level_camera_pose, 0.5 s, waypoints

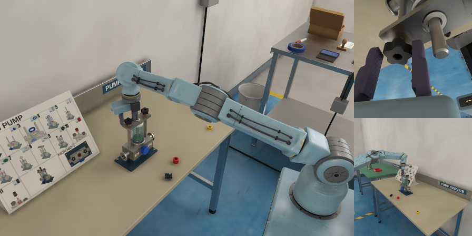R -136 741 992, 1 100 -1, 85 0 53, 38. Base. Camera 1752, 3 59 80, 100 -5 0
R466685498501600499585500553038 B500500500

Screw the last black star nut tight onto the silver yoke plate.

R464685499501600499538501592026
